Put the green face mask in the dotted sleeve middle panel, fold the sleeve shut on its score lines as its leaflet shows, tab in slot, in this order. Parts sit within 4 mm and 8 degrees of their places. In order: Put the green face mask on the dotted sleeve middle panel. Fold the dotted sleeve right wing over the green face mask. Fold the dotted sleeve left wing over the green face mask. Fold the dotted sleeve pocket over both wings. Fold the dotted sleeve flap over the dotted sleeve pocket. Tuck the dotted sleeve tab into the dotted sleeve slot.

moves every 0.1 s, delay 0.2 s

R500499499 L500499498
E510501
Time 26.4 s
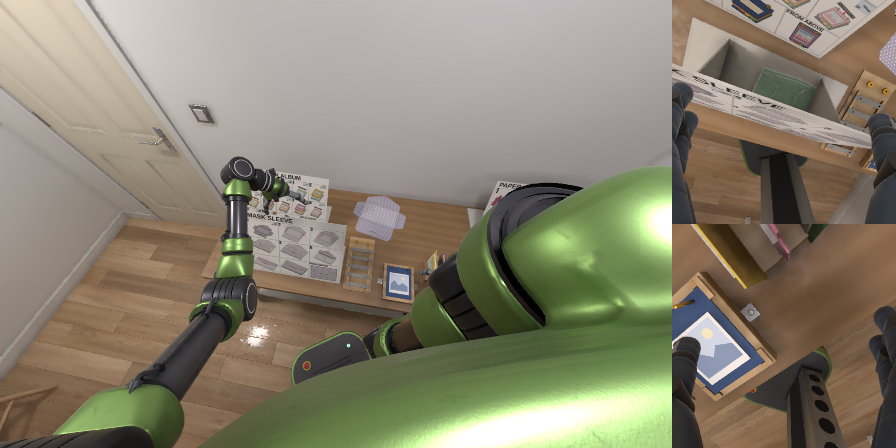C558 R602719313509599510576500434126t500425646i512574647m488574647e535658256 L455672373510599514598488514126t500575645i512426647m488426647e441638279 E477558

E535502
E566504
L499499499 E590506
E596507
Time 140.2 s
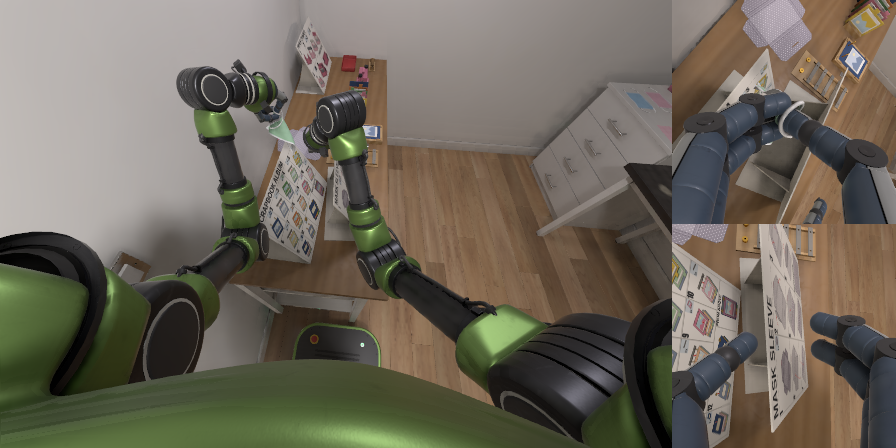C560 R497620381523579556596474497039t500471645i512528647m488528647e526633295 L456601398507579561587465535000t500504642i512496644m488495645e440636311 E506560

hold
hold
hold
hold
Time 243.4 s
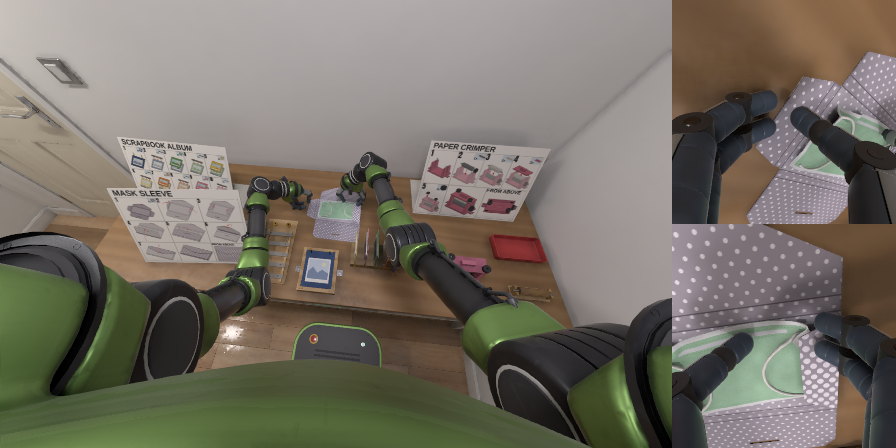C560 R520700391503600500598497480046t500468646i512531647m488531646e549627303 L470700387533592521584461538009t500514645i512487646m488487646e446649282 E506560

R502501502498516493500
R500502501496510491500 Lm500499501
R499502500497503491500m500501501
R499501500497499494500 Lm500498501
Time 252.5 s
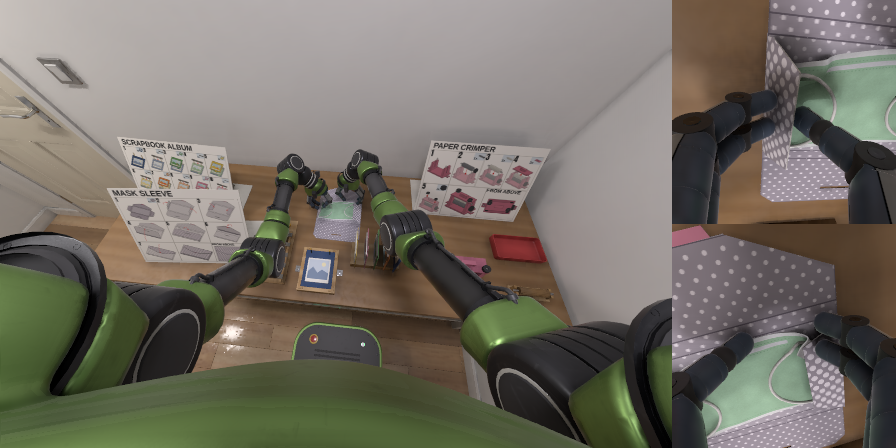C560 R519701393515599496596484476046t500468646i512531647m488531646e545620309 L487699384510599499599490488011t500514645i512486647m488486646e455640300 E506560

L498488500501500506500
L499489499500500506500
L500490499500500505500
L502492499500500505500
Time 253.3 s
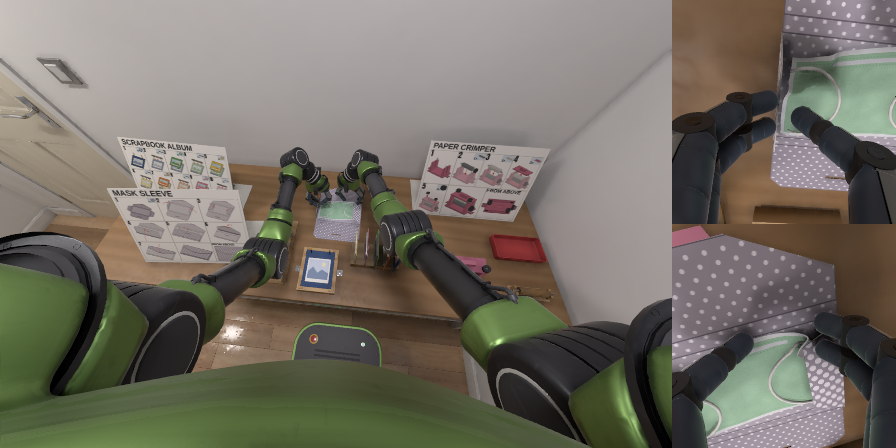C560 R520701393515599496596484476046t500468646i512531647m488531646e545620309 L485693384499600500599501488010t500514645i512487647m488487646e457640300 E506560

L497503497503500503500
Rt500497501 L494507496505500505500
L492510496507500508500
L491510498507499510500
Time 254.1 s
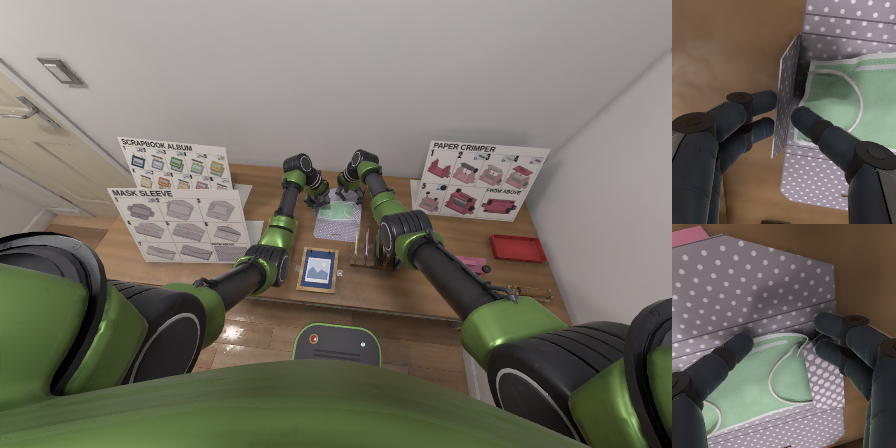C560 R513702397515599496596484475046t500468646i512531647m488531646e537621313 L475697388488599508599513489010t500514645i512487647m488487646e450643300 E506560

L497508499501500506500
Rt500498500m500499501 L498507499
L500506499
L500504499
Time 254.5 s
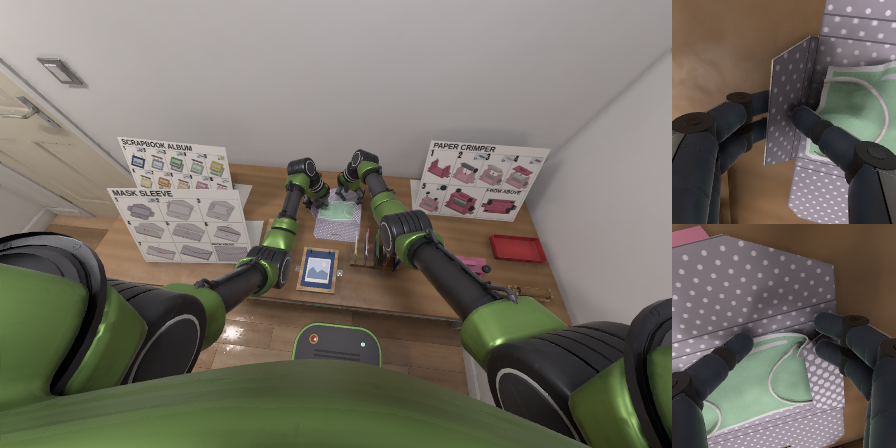C560 R513702397515599496596484475046t500468646i512531647m488531646e537621313 L473701388479597510597522489010t500514645i512487647m488487646e451643299 E506560

L500504499500500501500
Rt500498500 L499503499t500501501
hold
Lt500502501
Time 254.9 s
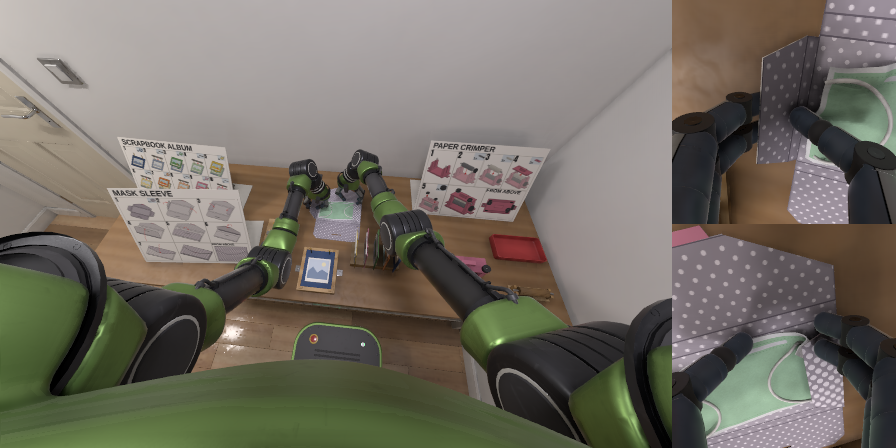C560 R513702397515599496596484475046t500467646i512531647m488530647e537620313 L473702388477597510597524490009t500513645i512487647m488487646e452643299 E506560

Rm500501500
Lt500503501
L499503499500500502500t500503502
Rt500499501 L498504499501499505500
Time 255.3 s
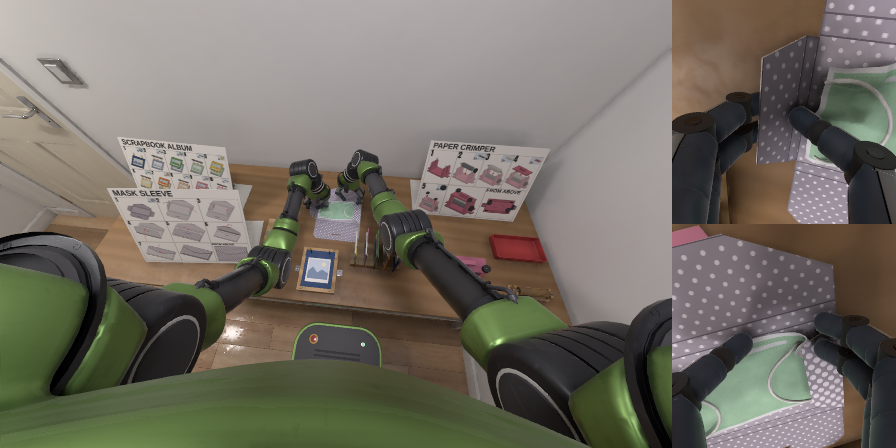C560 R513702397515599496596484475046t500467645i512531647m488530647e537620313 L473702388477597510597524489009t500513645i512487647m488487646e452643299 E506560

Rm500501499 L498504499501499507500t500503502
L498505499501499509500i500501499
L498506499501499509500t500504502
L499505499501500508500
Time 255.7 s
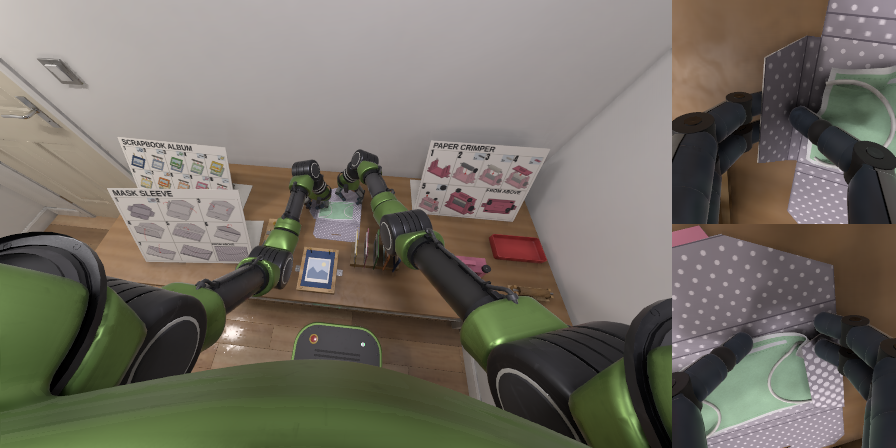C560 R513702397515599496596484475046t500467646i512531647m488531647e537620313 L473702388473596511595528490009t500513645i512487647m488487646e452643299 E506560

L499505499501500507500
Rm500500501
Lt500504502
Rt500500499 Lt500505502i500501500
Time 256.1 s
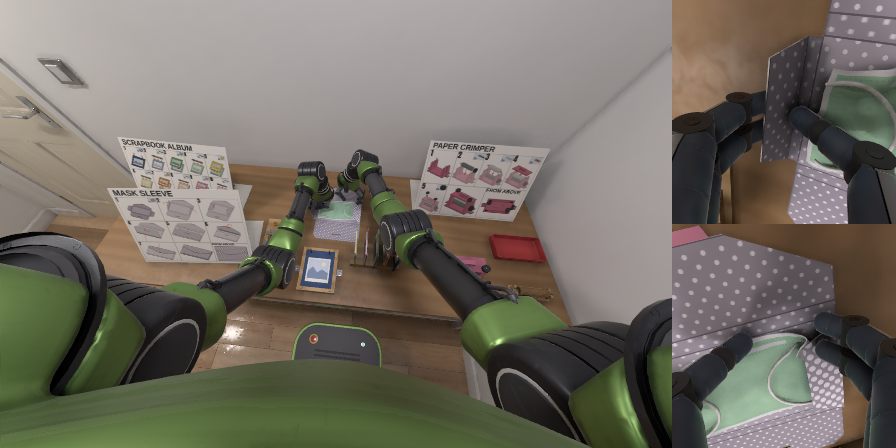C560 R513702397515599496596484475047t500467646i512531647m488531646e537620313 L473702388465593512593536491009t500513645i512487646m488487646e454643300 E506560

hold
hold
Rt500501500
Rt500501501 Lt500506502
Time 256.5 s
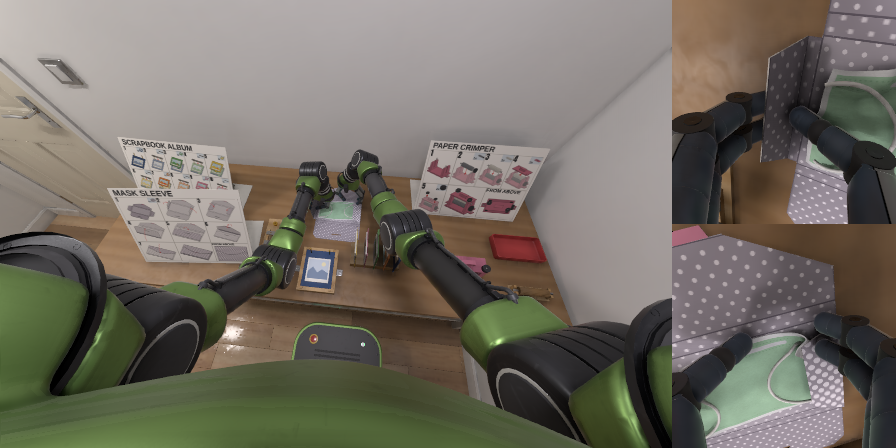C560 R513702397515599496596484475047t500467645i512531647m488531647e537620313 L473702388464593512592537491009t500513645i512487646m488487646e455643300 E506560

L497504499500500498500
L497501499499500493500
Rm500499500 L497498499499500489500
L498495499498501486500t500506502
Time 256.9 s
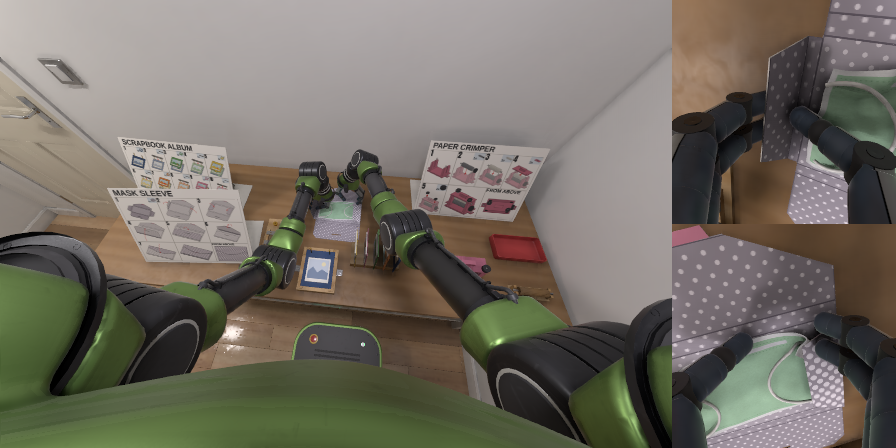C560 R513702397515599496596484475046t500467646i512531647m488531647e537620313 L473702388465593512593536491009t500513645i512487646m488487646e455643300 E506560

L500492499497501485500
L504489499495501484500
Rm500499499 L507486500493501482500t500498499i500499500
L509484502492501479500t500496498
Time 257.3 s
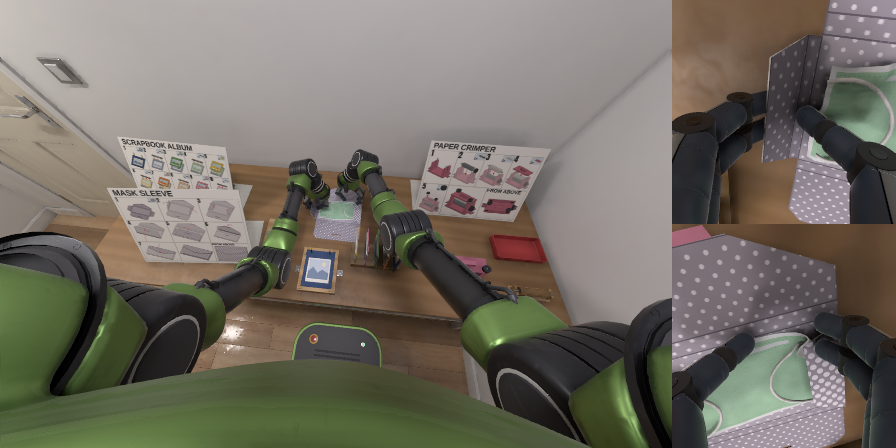C560 R520701393515599496596484476045t500469646i512531647m488531647e545620309 L480700383479597509597521490014t500519647i512488646m488487646e459643294 E506560

L510485503492501477500
Rt500499500m500501500 L510487502494500476500t500497499
L510490500496500476500
L510493499497500477500
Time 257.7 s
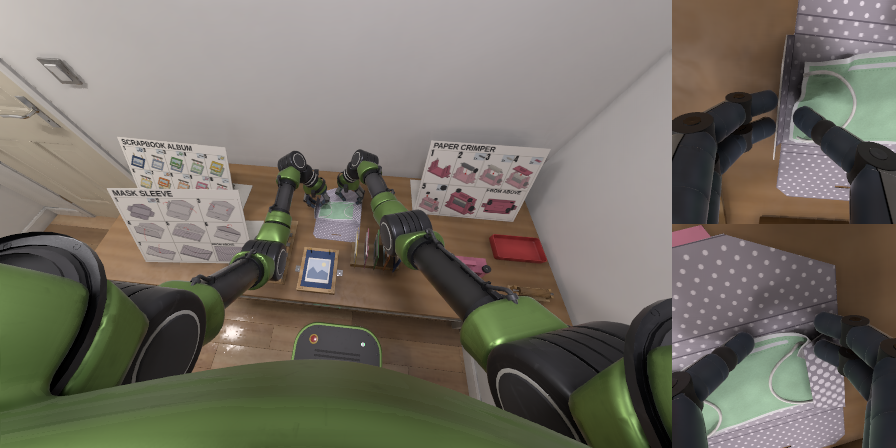C560 R519701393515599496596484476045t500468646i512531647m488530646e545620309 L483696384502600501599498488011t500515645i512487646m488487646e456641299 E506560

L511496498498499480500
L512501498499496485500
Rm500501501 L513504498
L514508497500500500500
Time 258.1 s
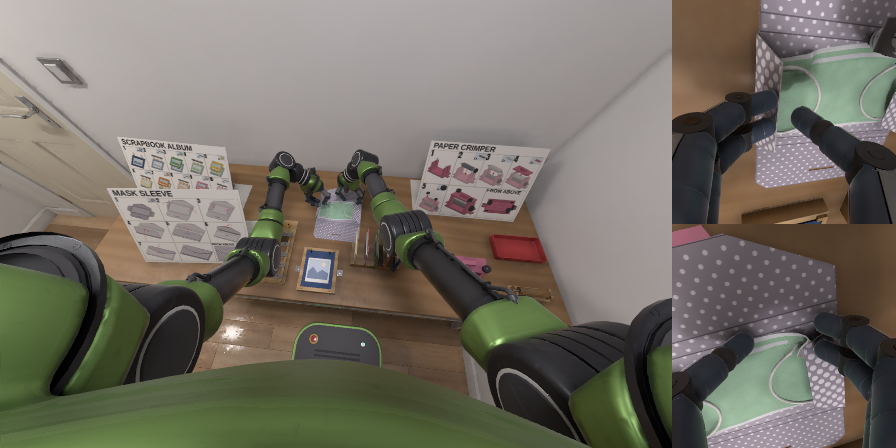C560 R519701393515599496596484476045t500468645i512531647m488531646e545620309 L487694384527596498596473489010t500514645i512487646m488487646e452639300 E506560

Rt500498501 L512508497500503505500
L507507498500503507500
L501505499501502508500
L496505499501501509500
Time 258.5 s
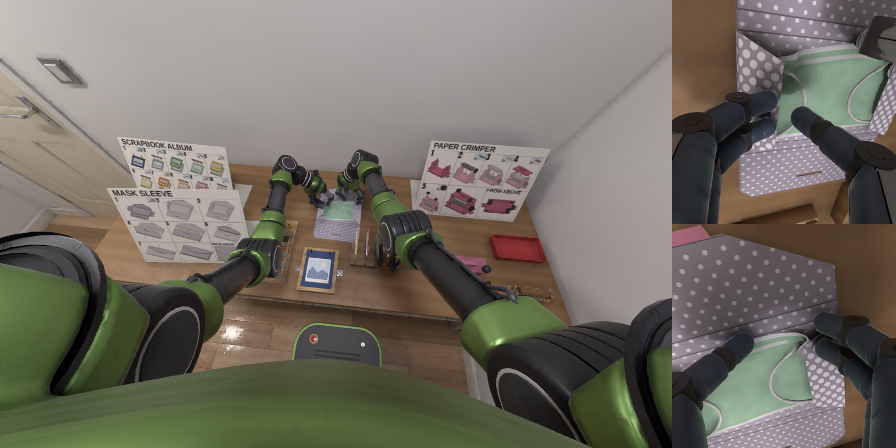C560 R520701393515599496596484476045t500468645i512531647m488531647e545620309 L491696383528596498596472490010t500514645i512487646m488487646e453640300 E506560

L493504500501500510500
L492504500501500509500m500499501
Rt500498500 L493503500501500508500
L494502500501500507500
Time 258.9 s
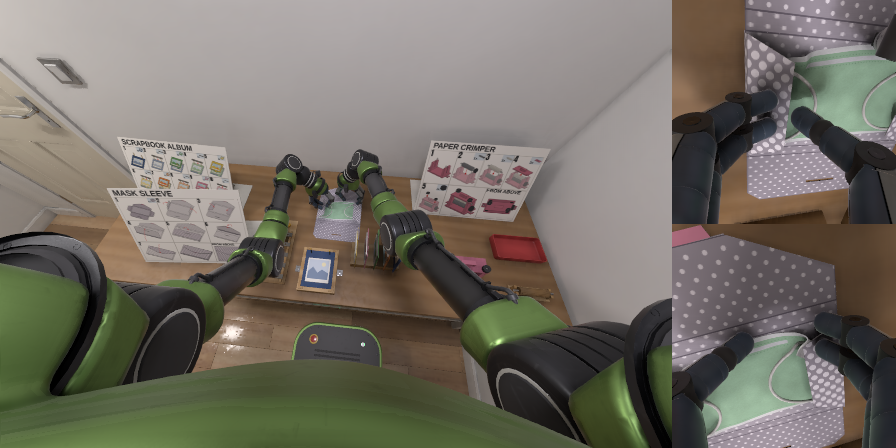C560 R519701393515599496596484476046t500468646i512531647m488531647e545620309 L489698384518598498598482489010t500514645i512487646m488488646e455639300 E506560

L495502500501500505500
Rm500500499 Lt500499500
hold
hold
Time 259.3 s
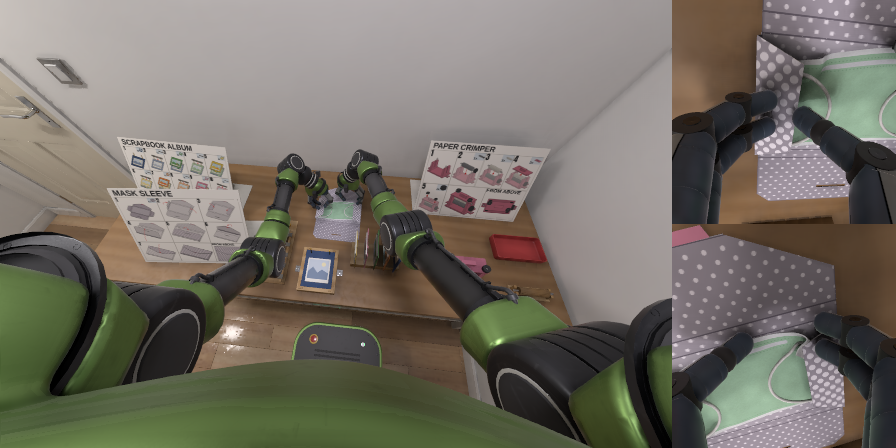C560 R519701393515599496596484476046t500468645i512531647m488531647e545620309 L487699384511599499599489488011t500515645i512487646m488487647e455639300 E506560

Lt500498500
L500500499
hold
hold
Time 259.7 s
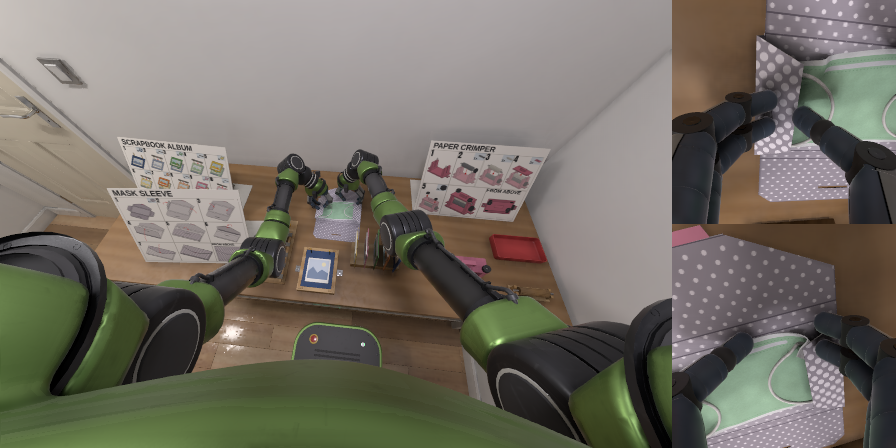C560 R519701393515599496596484476046t500468645i512531647m488531646e545620309 L487699384511599499599489488011t500515646i512487646m488487647e455640300 E506560

Lt500498499
Rm500500501 L500500499
hold
Lm500501499
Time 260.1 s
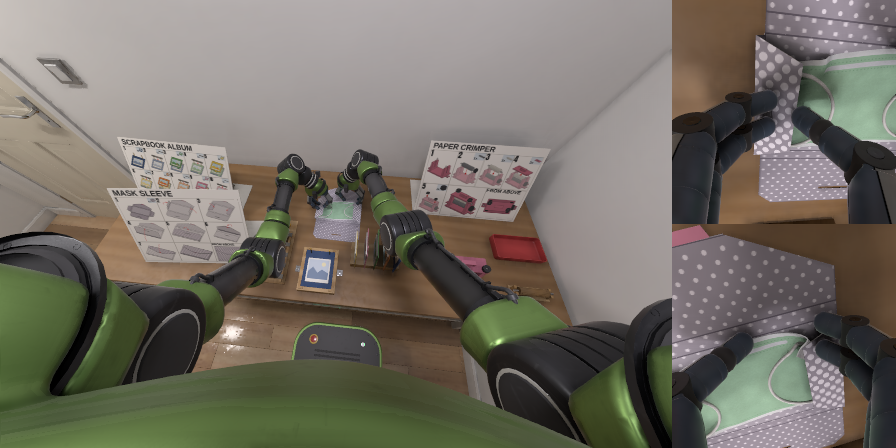C560 R519701393515599496596484476046t500468645i512531647m488531646e545620309 L487699384511599499599489488010t500514646i512487646m488487647e455640300 E506560

hold
hold
hold
Rm500499500
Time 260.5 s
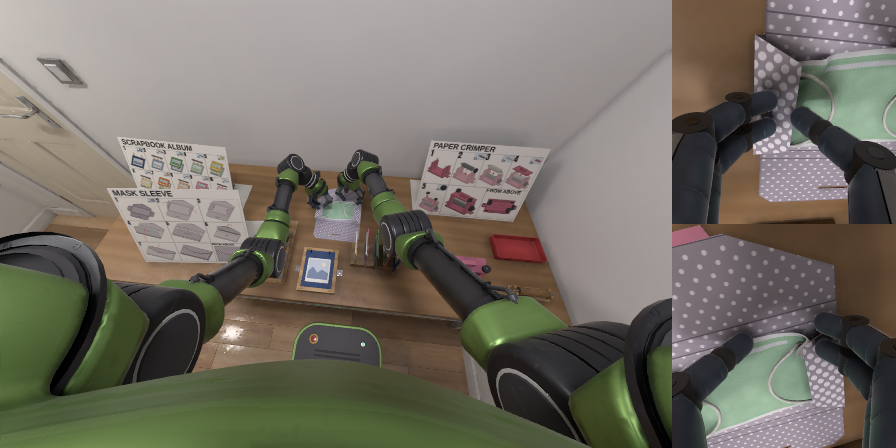C560 R519701393515599496596484476046t500468645i512531647m488531647e545620309 L487699384511599499599489488009t500514645i512487646m488487646e455640300 E506560

L500500500500500498500t500499500
Rt500499501 L500500499499500493500
L501500499499500489500
L502500499498500486500m500499501
Rm500500499 L503500499498500485500t500501500
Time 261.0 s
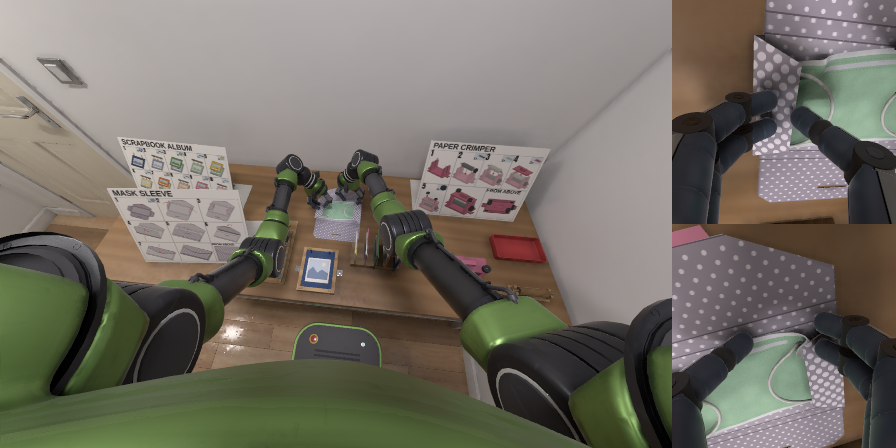C560 R519701393515599496596484476046t500468646i512531647m488531647e545620309 L487699384515599499598485488009t500513645i512487646m488488646e455639300 E506560

L503500499498500486500
L503500499499500489500
Rt500498500
hold
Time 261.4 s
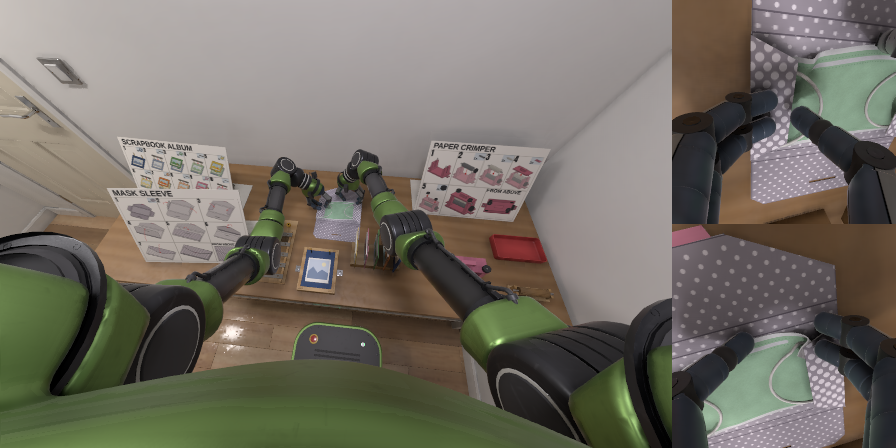C560 R520701393515599496596484476045t500468646i512531647m488531646e545620309 L488699384530595497595470489010t500514645i512487646m488487647e452639301 E506560

Rm500500501
hold
Lm500500499
hold
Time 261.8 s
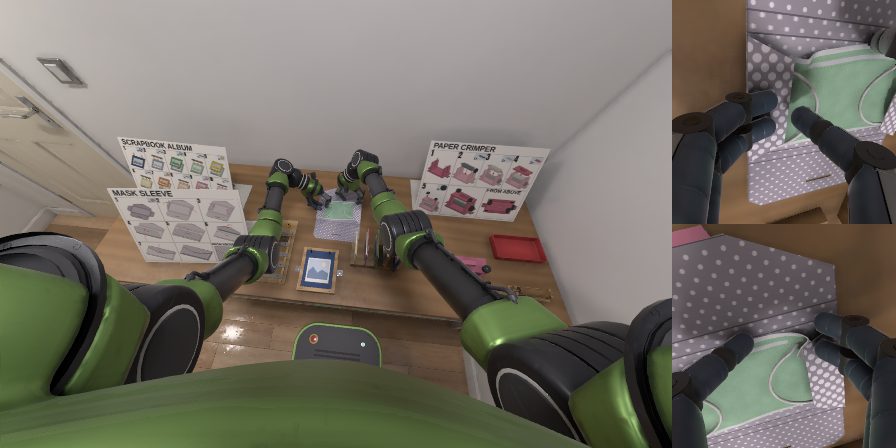C560 R520701393515599496596484476045t500468645i512531647m488531646e545620309 L489699384534594496593466489010t500514645i512487646m488487647e451638302 E506560

hold
L501499499
L502499499
Rm500501500
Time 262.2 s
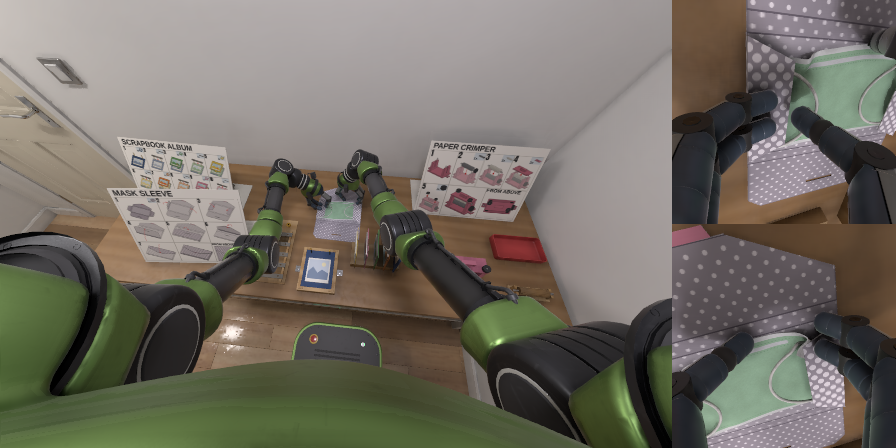C560 R520701393515599496596484476045t500468645i512531647m488531647e545620309 L489699384534594497593466489010t500514645i512487646m488487646e451638302 E506560

Rt500498501 Li500500501m500500501
hold
hold
Li500501500
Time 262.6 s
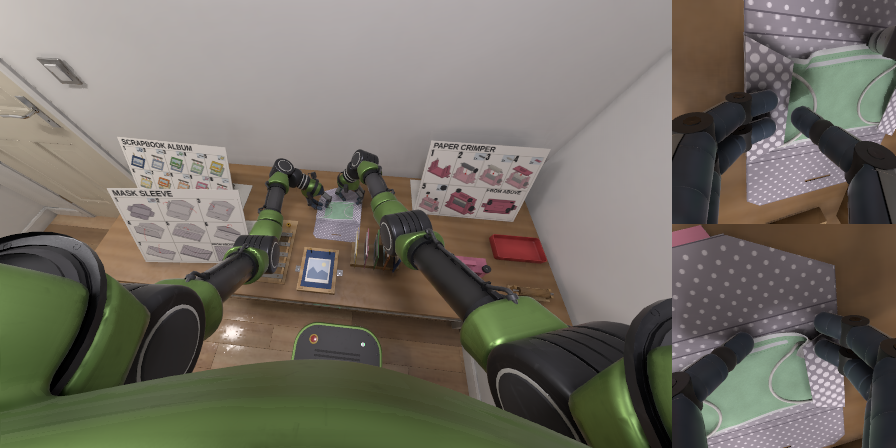C560 R519701393515599496596484476045t500468646i512531647m488531647e545620309 L489699384534594496593466489010t500514645i512487647m488487646e452638302 E506560

Rt500497500
R501501498500500500500t500493500i500504500m500504500
R501501497500500502500t500483500i500513500m500514500 L500499497
R501499495501500504500t500472499i500520500m500525499 L500499494
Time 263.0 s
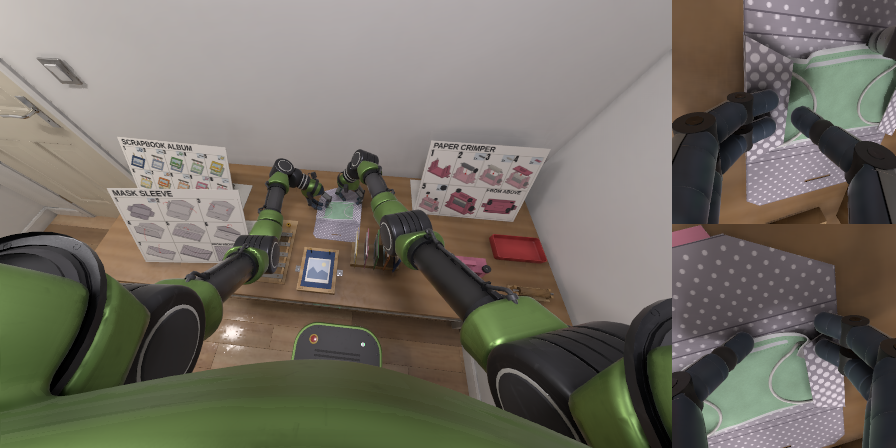C560 R520701393515599496596484476046t500468646i512531647m488531647e545620309 L489699384534594496593466489010t500514645i512487647m488487647e452638302 E506560

R500499495502500507500t500462496i500526500m500534497 L499499491i500499500
R498498495502499509500t500458493i500526500m500532497 L499499490
R498497498502499510500t500462490i500524499m500522499 L499500491
R498495499503498510500t500490500i500515499m500509501 L499500492
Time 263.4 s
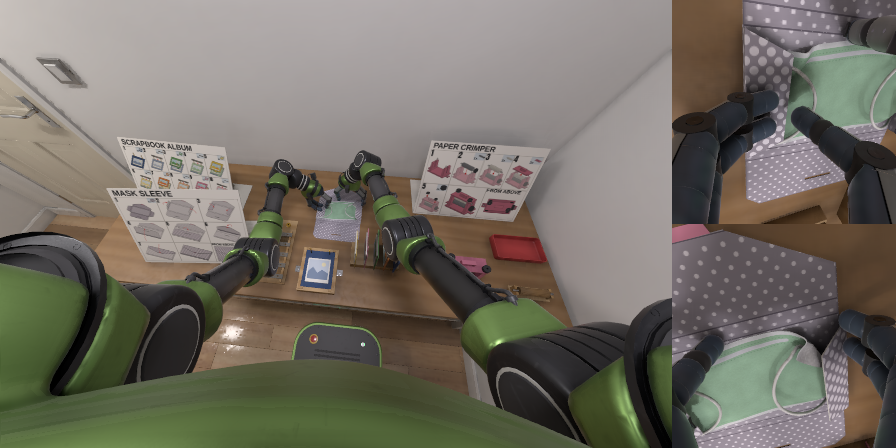C560 R519701392510599497596490476101t500438644i512553647m488559646e546623307 L489699382534594497593466489009t500514645i512487647m488487647e451639300 E506560

R498496498503498510500t500505504i500509499m500502501
R498495498503498510500t500512507i500504500
R498496498502498509500t500507504m500500501
R497495499502497509500t500504502
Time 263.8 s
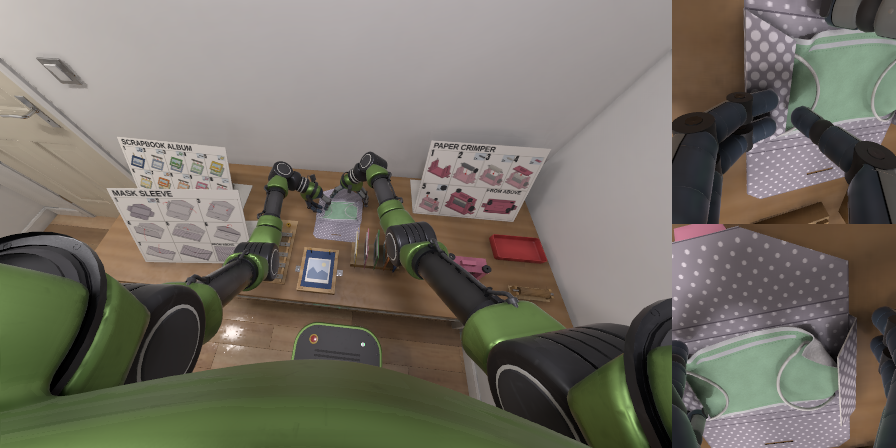C560 R518700392499600500597501478126t500420643i512573646m488574646e549626304 L488699380534594497593466489010t500514645i512487647m488487647e451641298 E506560

R496496499501497506500
R496498498501497504500
R496498498500497501500
R496499498500497501500
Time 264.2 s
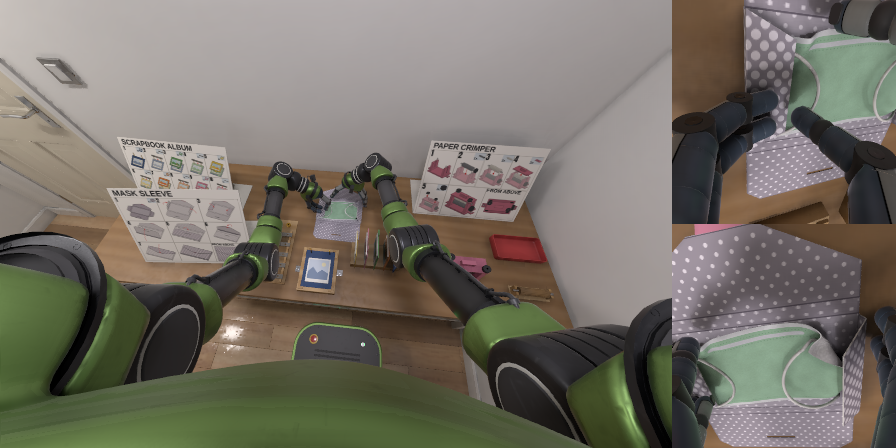C560 R517699392490600502598510481126t500425646i512574647m488575647e551627303 L488699380534594496593466489010t500514645i512487647m488487647e451641298 E506560

R495498499500497500500
R495498498500497500500 Li500500499
R495498498500497500500m500499500
R495499497500497500500
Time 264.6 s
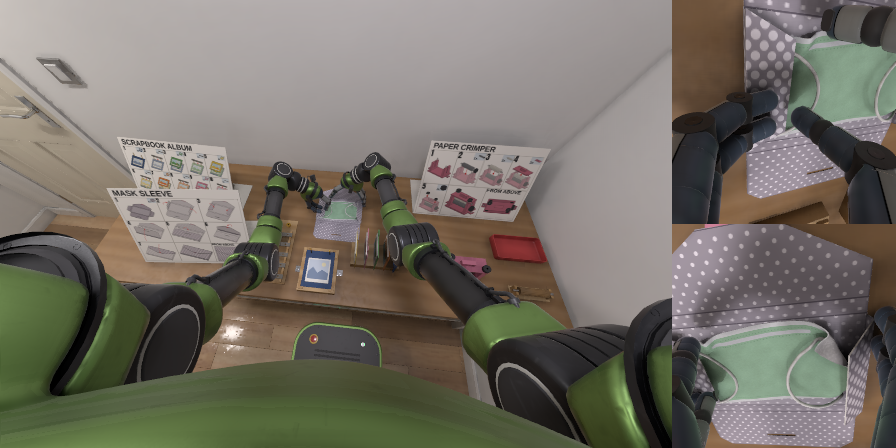C560 R515699392489599502598511484126t500425646i512574647m488575647e550626304 L488699380534594496593466489010t500514645i512487647m488487647e451641298 E506560

R495499498500497500500
R495499498500497500500 L501499499i500500501
R495498498
R495498498500497500500
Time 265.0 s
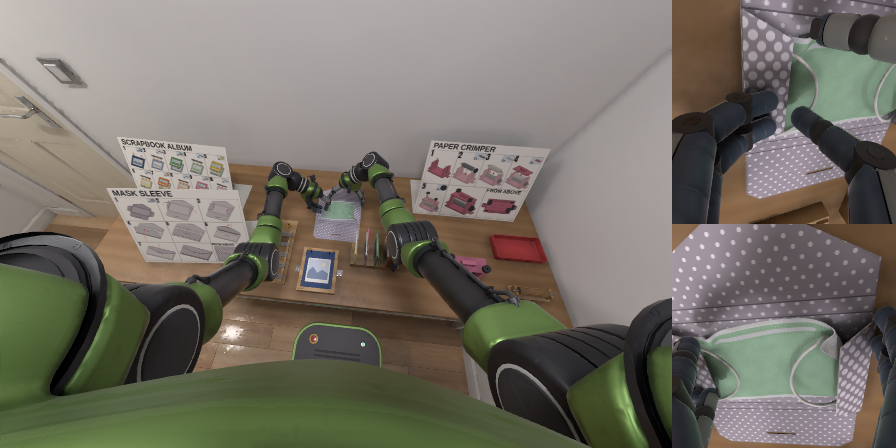C560 R514699392490599501599510487126t500425646i512574647m488575646e550625305 L488699380534594496593466489010t500514645i512487646m488487647e451641298 E506560

R495498498
R495499498
R495499498500499500500
R495499498500499500500
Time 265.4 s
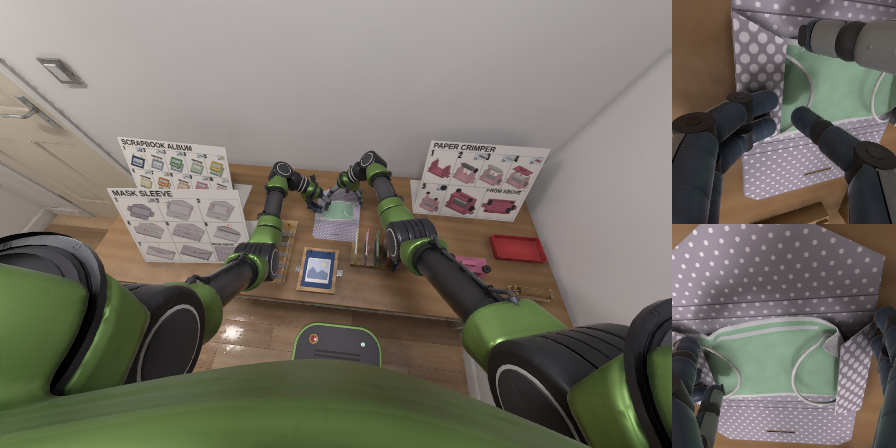C560 R512699392490599501599510490126t500425646i512574647m488575646e549624306 L489699380534594496593466489010t500514645i512487647m488487647e451641298 E506560

R495499498m500498501
R495500498500498499500
R495500498500498498500
R495500498500498497500
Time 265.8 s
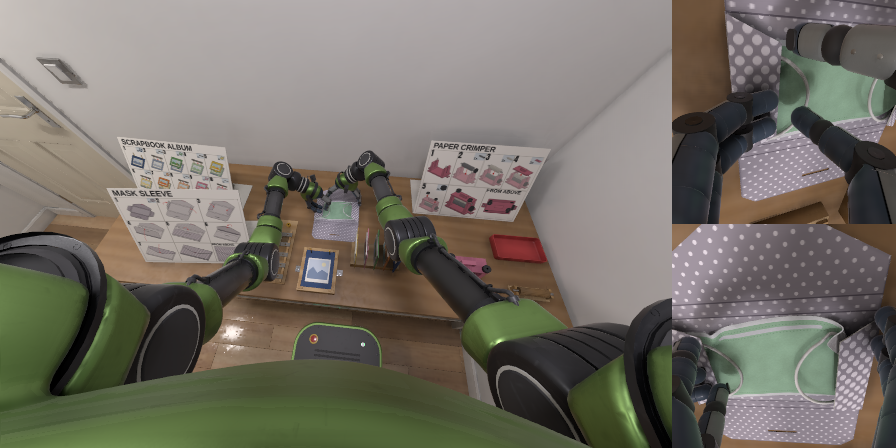C560 R510699391490599501599510491126t500425646i512574647m488575646e548623306 L489699380534594496593466489010t500514645i512487647m488487647e451641298 E506560

R495500498500499497500
R494500498500499497500
R495501498500499497500
R497501497500499496500
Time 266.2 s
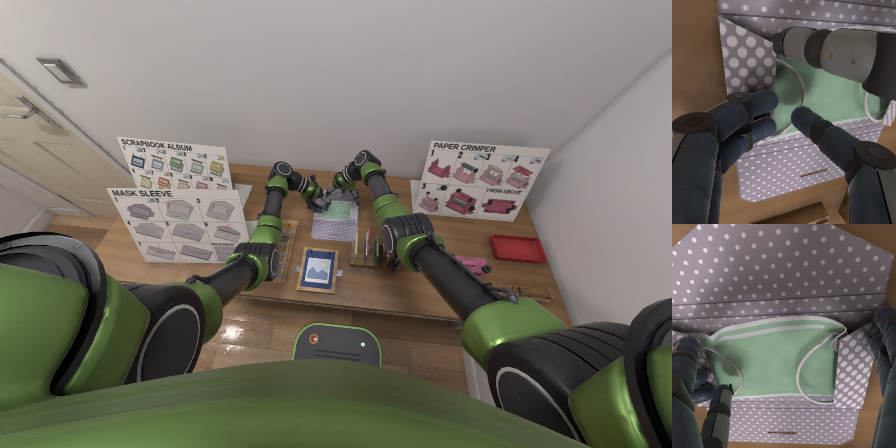C560 R509699391493600500600507493126t500425646i512574647m488574647e546622308 L489699380534594496593466489010t500514645i512487647m488487647e451641298 E506560

R498502497500499496500
R498501498500499496500
R499501498500499497500
hold
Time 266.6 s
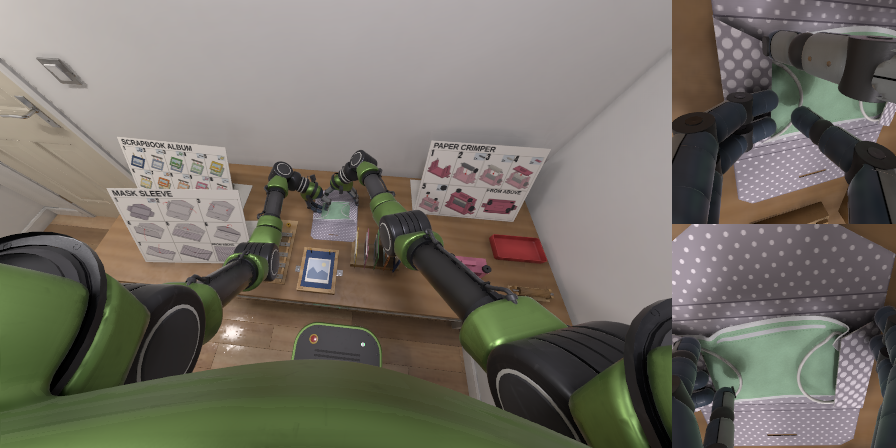C560 R507700391498600500600502494126t500425646i512574647m488574647e544620308 L489699380534594496593466489010t500514645i512487647m488487647e451641298 E506560

hold
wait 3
R501498497m500499500
R502498496
hold
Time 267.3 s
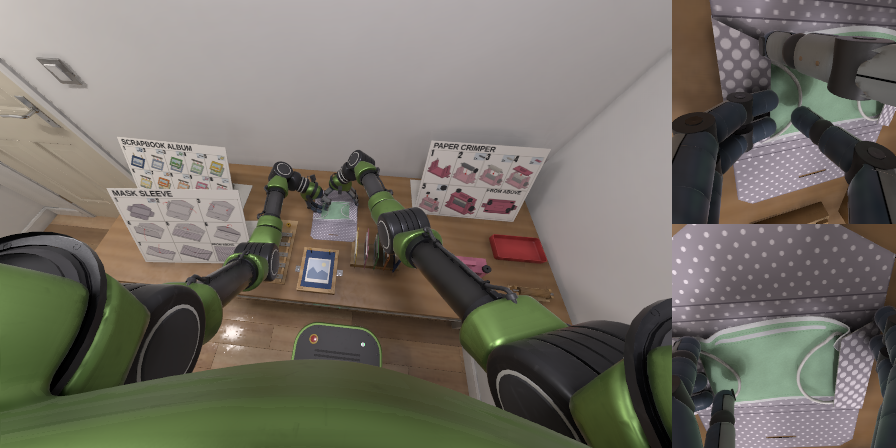C560 R507700391500600500600500495126t500425646i512574647m488574647e543619309 L489699380534594496593466489010t500514645i512487647m488487647e451641298 E506560

Rm500499500
hold
hold
hold
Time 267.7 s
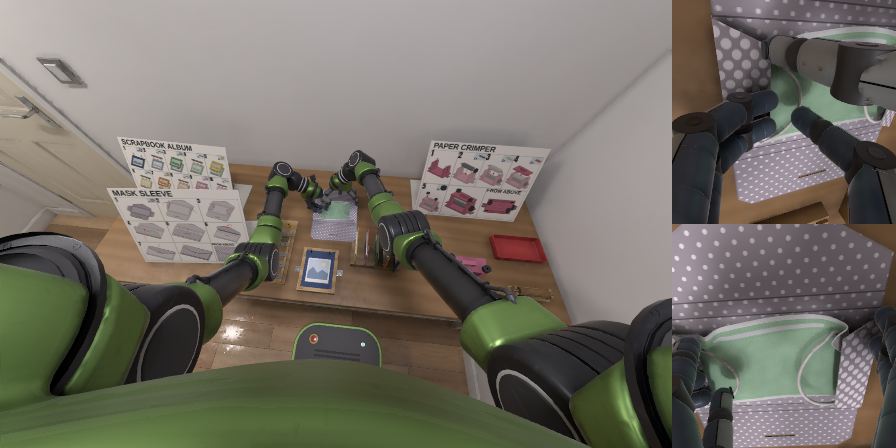C560 R507700391500600500600500495126t500425646i512574647m488573647e544620308 L489699380534594496593466489010t500514645i512487647m488487647e451641298 E506560

hold
R500499498500500499500 Lt500502500i500498500m500498500
R500500499500500498500m500500501 L500498498
L499495498
L499492496
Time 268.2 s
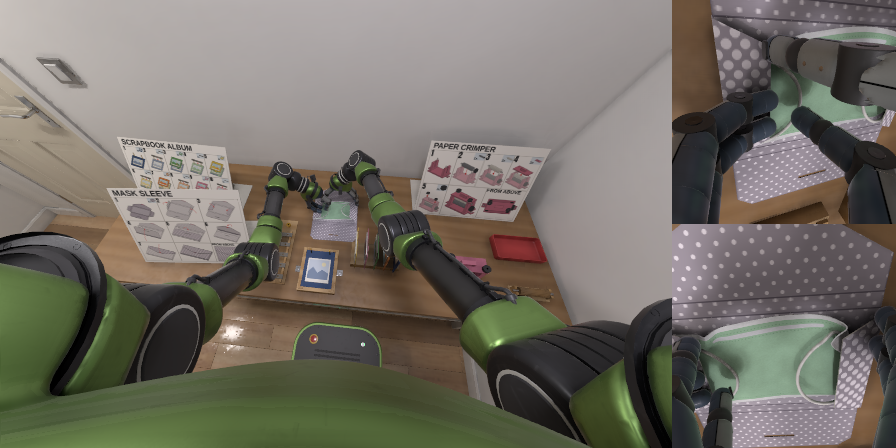C560 R508700391500600500600500495126t500425646i512574647m488573646e544620308 L489699380534594496593466489010t500514645i512487647m488487647e451641298 E506560

L498489491500497499500m500499500
L499488485500493499500
Rt500499500m500500499 L499491477500487499500
L500495469500482499500
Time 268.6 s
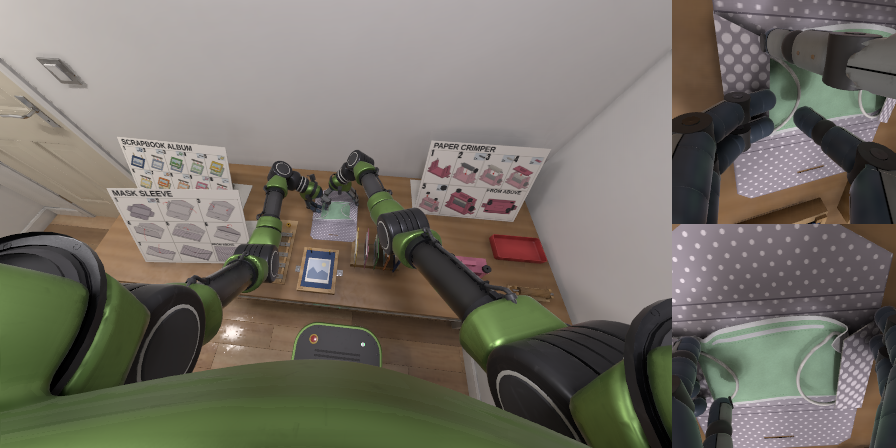C560 R507701391502600500600498495126t500425646i512574647m488574647e543619309 L488697379534594497593466490013t500516645i512485647m488485647e451642296 E506560

L501499465500479499500
L502500463500478498500
L502500462501478498500
L502500463501478498500
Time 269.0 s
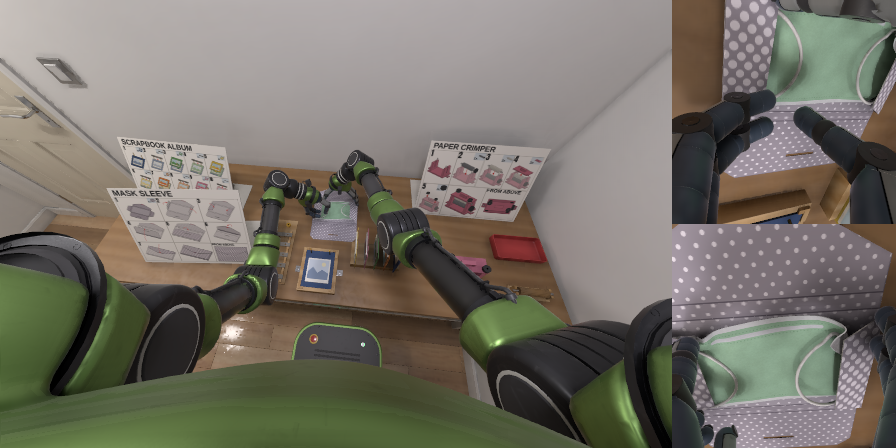C560 R507701391502600500600498495126t500424646i512574647m488574646e543619309 L488696371535594503594465506014t500516645i512485647m488485647e451650281 E506560

Rt500501500 L502503466501480498500
L501508472500483499500
L501513481500489499500
L500515489
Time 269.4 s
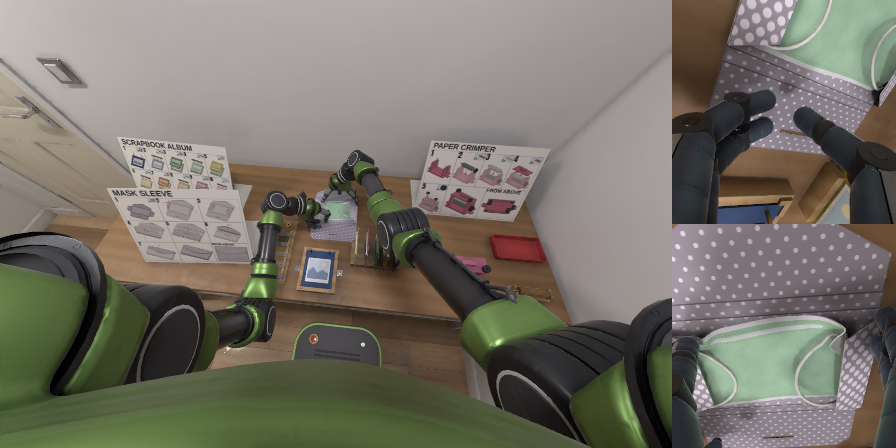C560 R507701391502600500600498495126t500424646i512574647m488574646e543619309 L489696360535593512589463528014t500516645i512485647m488485647e451655262 E506560

L500514495
L500511498500499500500
L501507499
Rm500500501
